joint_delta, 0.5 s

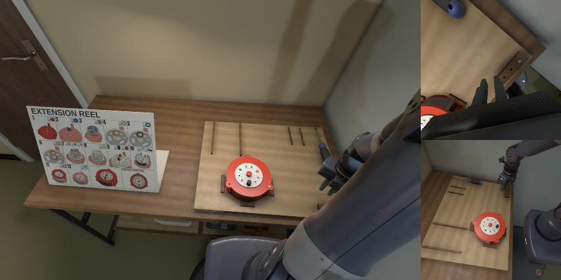R joints 37 25 112 1 42 -1, 329 -199 895, 1 1 -100, -60 -80 -1, 17. Torso joints 491. Base. Camera 16 158 1511, 62 5 -78, 7 -100 0

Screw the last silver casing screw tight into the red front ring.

R618528460491516045500 B500500500
